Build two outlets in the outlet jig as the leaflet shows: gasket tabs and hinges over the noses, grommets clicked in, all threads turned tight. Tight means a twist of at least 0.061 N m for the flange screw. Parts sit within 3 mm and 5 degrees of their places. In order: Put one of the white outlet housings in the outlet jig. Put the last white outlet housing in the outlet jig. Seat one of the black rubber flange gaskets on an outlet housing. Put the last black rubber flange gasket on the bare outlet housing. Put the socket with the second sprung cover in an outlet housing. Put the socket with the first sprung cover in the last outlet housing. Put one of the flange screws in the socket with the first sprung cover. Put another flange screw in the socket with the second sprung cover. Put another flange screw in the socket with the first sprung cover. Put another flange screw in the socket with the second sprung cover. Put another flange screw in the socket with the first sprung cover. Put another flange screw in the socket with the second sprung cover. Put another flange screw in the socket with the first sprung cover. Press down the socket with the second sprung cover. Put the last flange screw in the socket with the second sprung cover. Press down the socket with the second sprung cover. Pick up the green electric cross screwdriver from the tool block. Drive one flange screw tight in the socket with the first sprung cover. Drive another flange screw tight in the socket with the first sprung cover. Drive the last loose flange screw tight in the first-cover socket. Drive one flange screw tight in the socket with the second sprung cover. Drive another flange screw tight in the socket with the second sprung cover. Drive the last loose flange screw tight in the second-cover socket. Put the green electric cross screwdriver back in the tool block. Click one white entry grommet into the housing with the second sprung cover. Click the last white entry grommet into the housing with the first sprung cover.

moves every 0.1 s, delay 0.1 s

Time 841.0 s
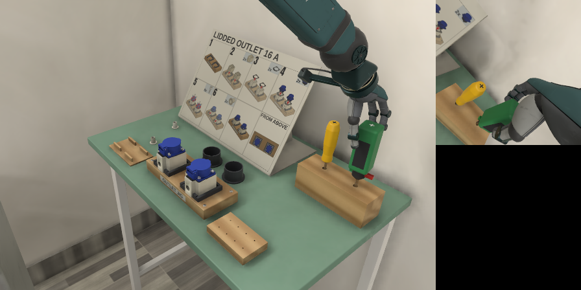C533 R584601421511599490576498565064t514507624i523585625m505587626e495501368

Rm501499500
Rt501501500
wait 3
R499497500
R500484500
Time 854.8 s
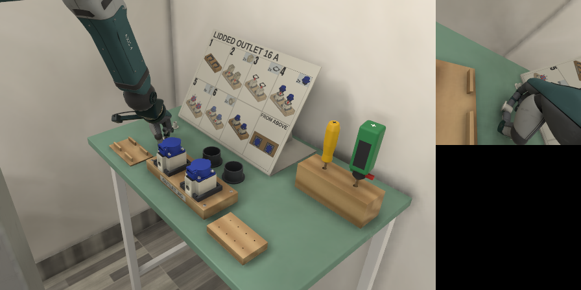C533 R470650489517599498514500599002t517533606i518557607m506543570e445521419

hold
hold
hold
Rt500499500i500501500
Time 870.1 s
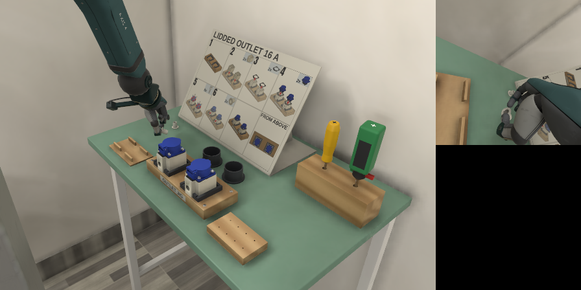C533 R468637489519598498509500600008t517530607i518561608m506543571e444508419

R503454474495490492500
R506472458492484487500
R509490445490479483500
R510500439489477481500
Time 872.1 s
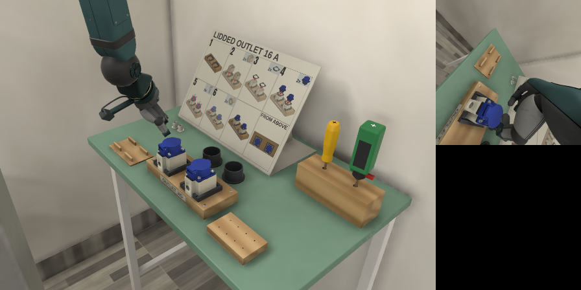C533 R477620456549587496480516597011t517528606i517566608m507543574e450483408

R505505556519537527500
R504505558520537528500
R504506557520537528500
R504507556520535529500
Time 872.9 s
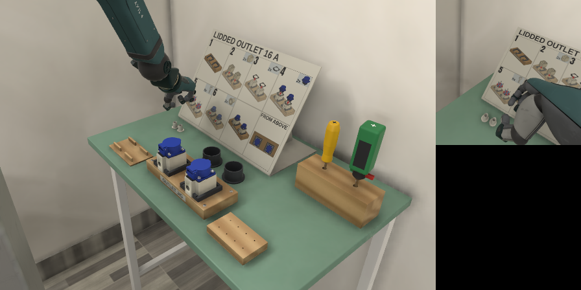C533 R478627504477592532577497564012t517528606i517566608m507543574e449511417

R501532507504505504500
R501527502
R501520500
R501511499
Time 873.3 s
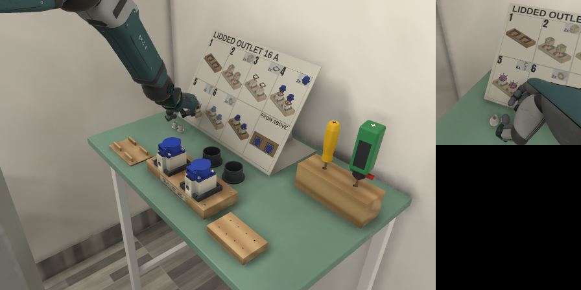C533 R478641509472587541583501555012t517528606i517566608m507543574e449528418

hold
hold
hold
hold
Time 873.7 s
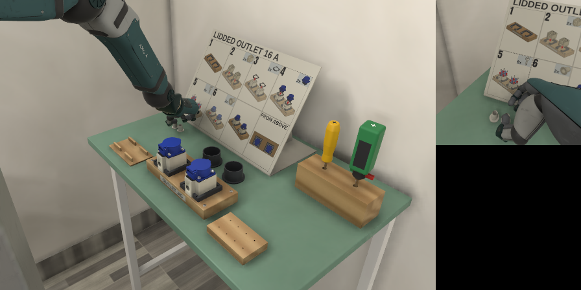C533 R478643509472587541583500555012t517528606i517566608m507543574e449531417

hold
R500507500
R500514499
R500514499
R500511500
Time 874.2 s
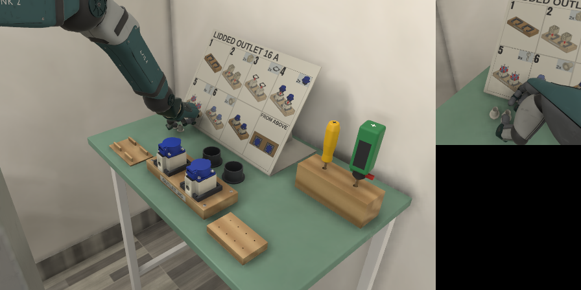C533 R478647509472587541583500555012t517528606i517566608m507543574e448535417

R500506500
hold
R500500500
hold
Rt501505500i501495500
hold
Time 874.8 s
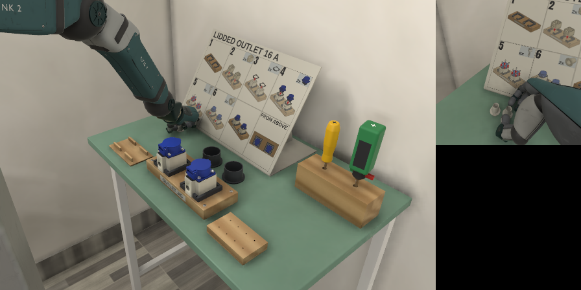C533 R478649509472587541583500555012t517528606i517566608m507543574e448538416

hold
Rt500502500i500496500
Rt500501500
Rt500502500
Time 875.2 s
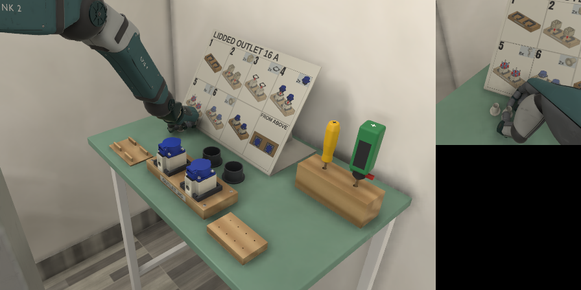C533 R478649509472587541583500555004t518533606i518560608m507543574e448538416

Rt500503500
Rt500500499i500498499m500500499
Rm500500498
Rm500500497
hold
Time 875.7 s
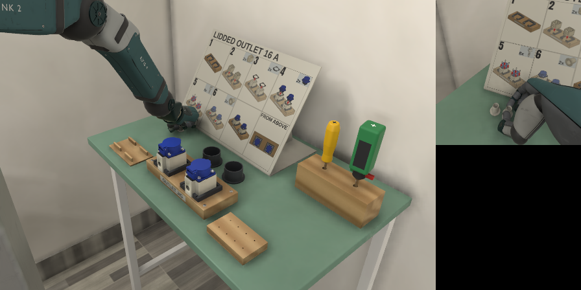C533 R478649509472587541583500555002t518534606i518558607m507543574e448538416

Ri500499500m500500498
Rt500501500
R499499499
R494493495
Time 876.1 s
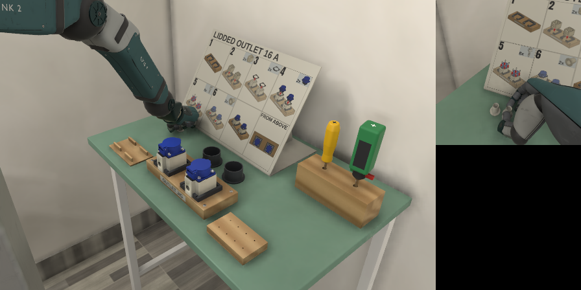C533 R478649509472587541583500555002t518533606i518558608m507543571e448538416

R488487491500499500500
R480490486500498500500t500501500i500498500
R473497481500497500500
R473501482500497500500
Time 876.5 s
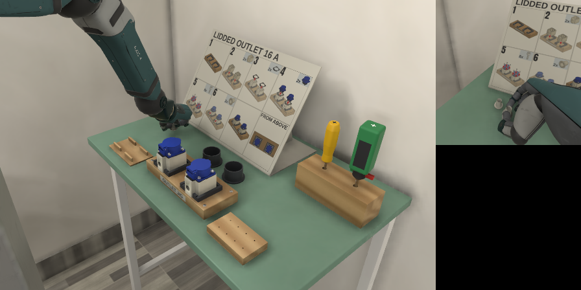C533 R472646503472587541582500557002t518534606i518558608m507543571e447529418

R478504486
R485508491500499501500
R491511495500499500500
R495508498
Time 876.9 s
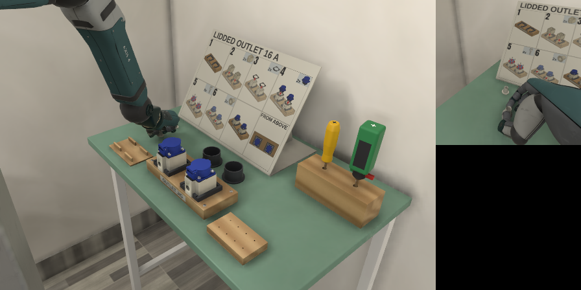C533 R464648498470586541580500559002t518534606i518557608m507543571e445525419

hold
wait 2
Ri500499500
Rt501500500i500499500
Rt500498500i500502500
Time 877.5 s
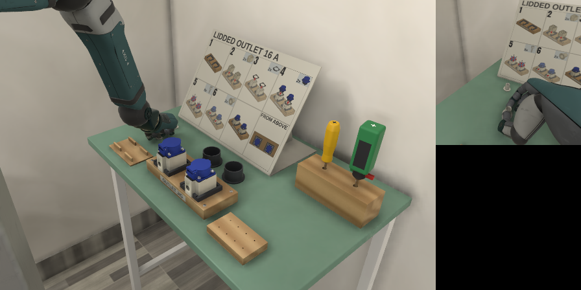C533 R463649497470586540580500560002t518534606i518557608m507543571e444527420

Rt500495502i500505500
Rt499492500i499509499m500500501
Rt499495500m500500502
Rt499499499m500500503
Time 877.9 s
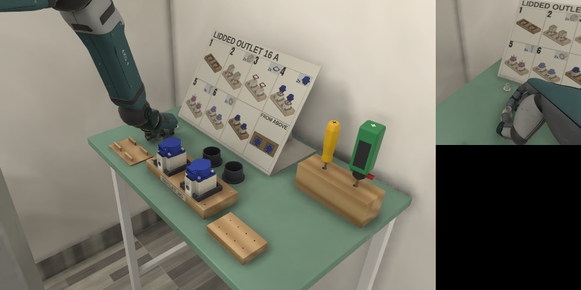C533 R463649497470586540580500560009t518529607i518562608m507543571e444527420

Ri500501500
Rt500501500
hold
R500494500499499499500
R500484500499496496500
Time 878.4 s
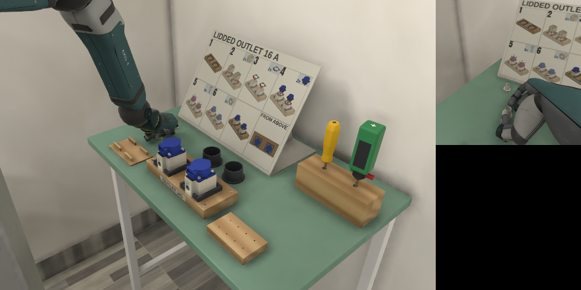C533 R463649497470586540580500560012t517528607i518566608m507543574e444527420

R499483500498490489500
R497491499496482482500
R496499499494476475500
R496500500493472470500
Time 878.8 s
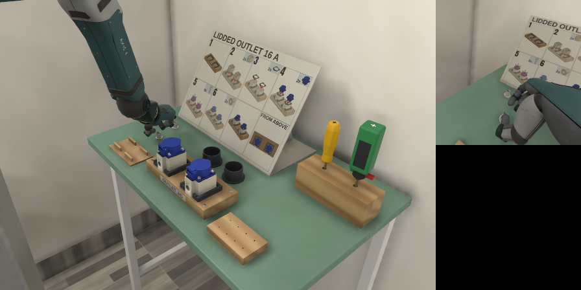C533 R463644497479592534569490572012t517528607i518566608m507543574e444521420

R495500499493470467500
R494500499493469466500
R494501499493471466500
R495501499494473468500
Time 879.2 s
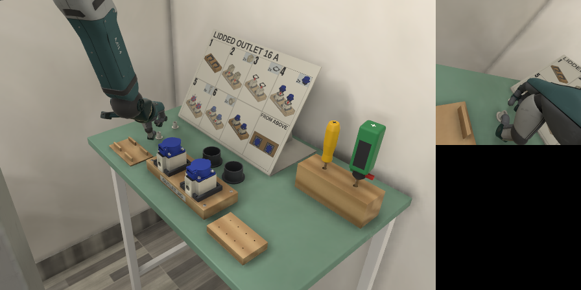C533 R463644496514596523521475594012t517528607i518566608m507543574e442520421

R496501498494476471500
R496501498495479473500
R496501499496482476500
R497501500497485480500
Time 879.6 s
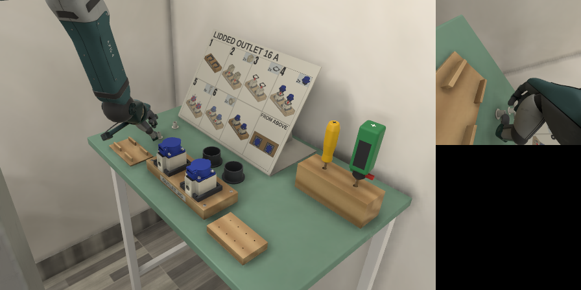C533 R462644495547584527474483595012t517528607i518566608m507543574e439521422

R498501499497487483500
R498500499498490486500
R498500499499493490500
hold
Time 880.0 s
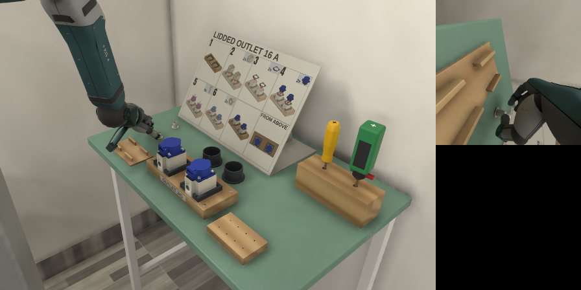C533 R462644496562570536453496588012t517528607i518566608m507543574e437523422

hold
hold
hold
R505505503499500500500
R510510505499501499500
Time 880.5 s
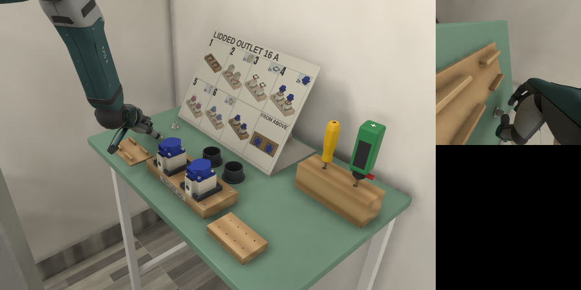C533 R461644495564567537451499587012t517528607i518566608m507543574e437523422

R510510506
R507508504
R504504502
R501502500500500500500
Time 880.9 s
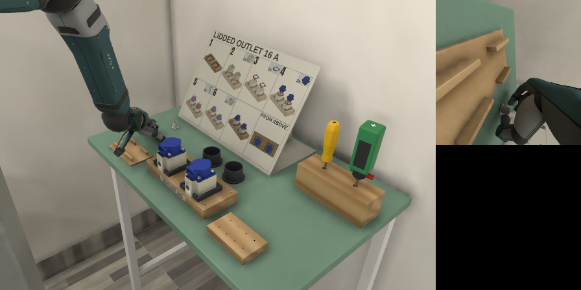C533 R465648498565567536451500587012t517528607i518566608m507543574e438528421

hold
hold
Rt500505500i500495500
hold
Ri500495500
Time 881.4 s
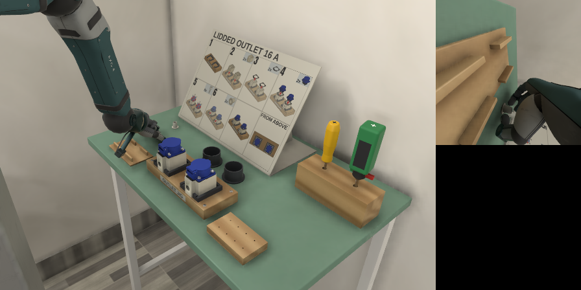C533 R466648498565567536452500587011t517528607i518565608m507543574e438529421

Ri501495500
hold
Rt500502500
Rt501503500
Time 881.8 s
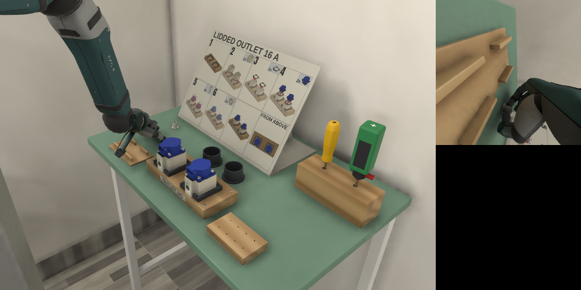C533 R466648498565567536452500587003t517533607i518559608m507543574e438529421

Rt501499499i500499499
Ri500498499m500500499
Rt500499499i500497499m500500498
Ri500498500
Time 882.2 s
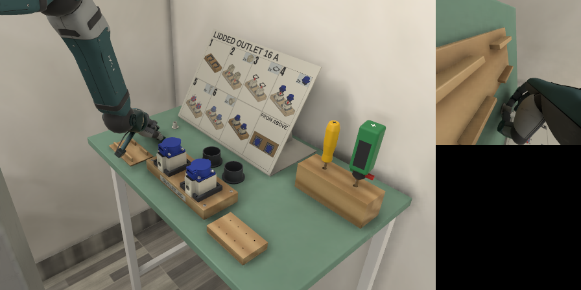C533 R466648498565567536452500587003t518533606i519558607m507543573e438529421

Rt500502500m500500498
hold
hold
hold
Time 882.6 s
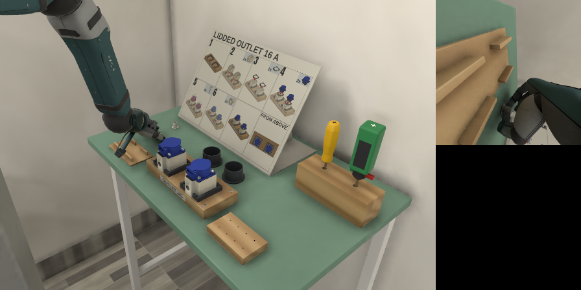C533 R466648498565567536452500587002t518533606i518557608m507543571e438529421

R500499500500501501500
R501499501497504506500
R501499501495508513500
R501498501493514520500
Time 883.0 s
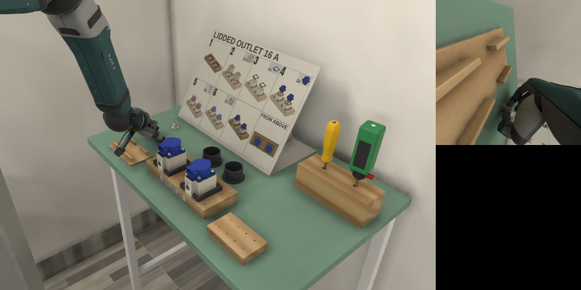C533 R466648498563570533454500589002t518533607i518557608m507543571e439528421

R501498500492519525500
R501498501493524527500
R501498500495527527500
R501498500499528526500
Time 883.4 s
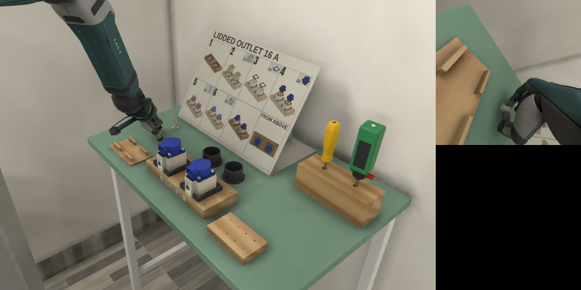C533 R465649497540591509481498598002t518533607i518557608m507543571e440524421

R501499500502529524500
R501501499504529522500
R500501499505527519500
R500500499506523516500
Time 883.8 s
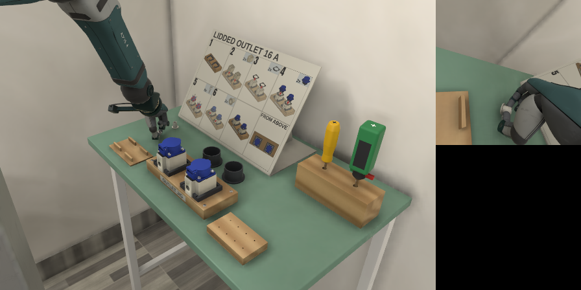C533 R464649496505600500525499597002t518533607i518557608m507543571e442524420

R500500500506519513500
R501500500505515510500
R501501499504510507500
R501502499502505503500
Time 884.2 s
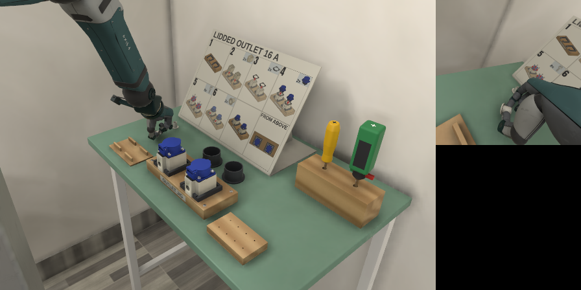C533 R464649497485599509553500585002t518533607i518557608m507543571e443524420

R501502499
R501501499498495497500
R501502499495489492500
R501502500493481487500
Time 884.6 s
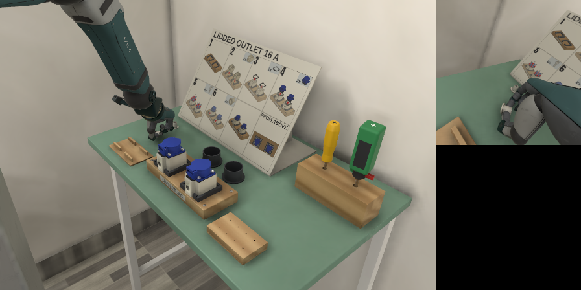C533 R464649496485598510554500584002t518533607i518557608m507543571e444524420

R500501501492475483500
R500500501493473482500
R500501500495475482500
R499500500498485489500
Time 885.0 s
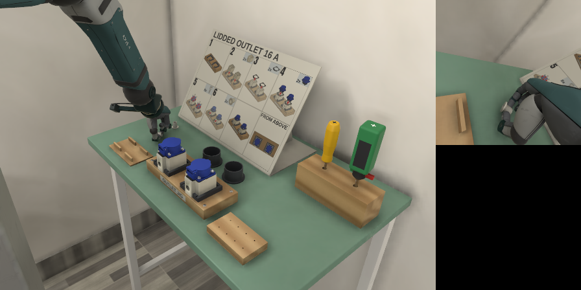C533 R465650496507600498522500597002t518533607i518557608m507543571e443525420

R499500500
hold
R500500500500500500500
hold
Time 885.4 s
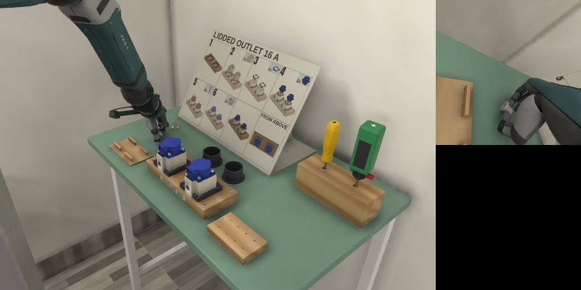C533 R465650496517599498509500600002t518533607i518557608m507543571e442525420

hold
hold
Rt500499500i500501500
Rt500496501i500503500
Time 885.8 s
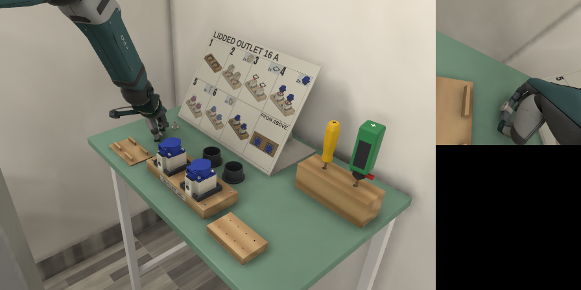C533 R465650496517599498509500600002t518533607i518557608m507543571e442525420

Rt500494502i499506500
Rt499490501i498513500m500500502
Rt499493500i498510500
Rt499497499m499500503
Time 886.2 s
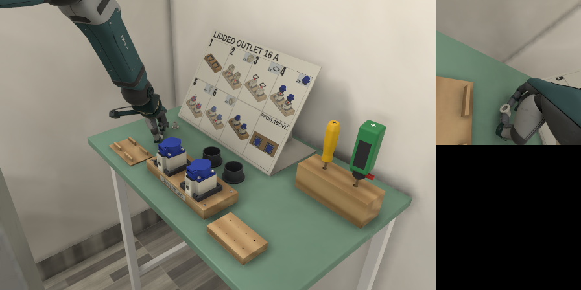C533 R465650496517599498509500600012t518527608i518564608m507543571e442525420

Rt500500499i500502500
hold
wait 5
R497499500
R494498500
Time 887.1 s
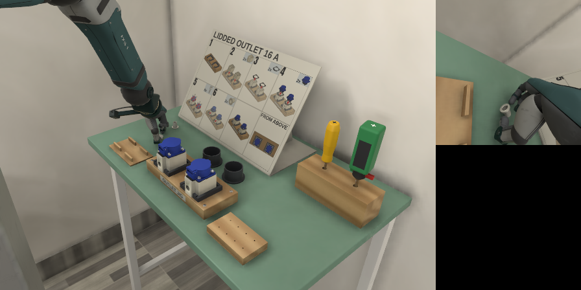C533 R465650496517599498509500600018t517524607i517570608m506543574e442525420

R492497501500499500500
R492496501
R495497501
hold
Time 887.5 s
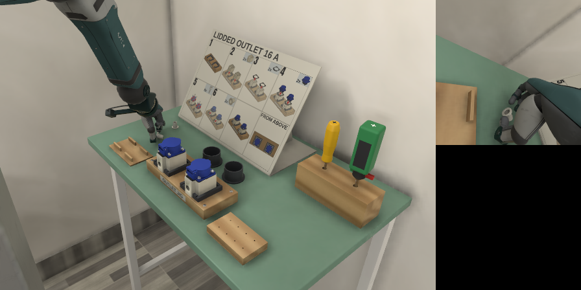C533 R462649496517599499508500600018t517524607i517570608m506543574e441523421

hold
R500500499500501501500
R501499498500502501500
R501499498
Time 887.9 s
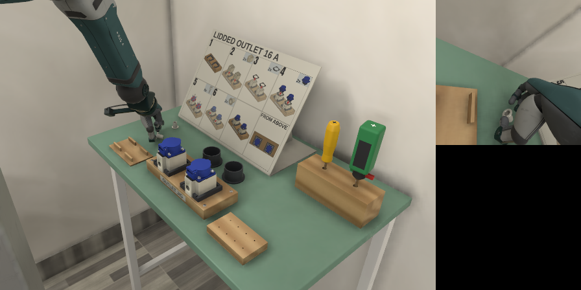C533 R462648496516599499509500600018t517524607i517570608m506543574e440523421

hold
hold
Rt500505500i500495500
hold
Ri501495500
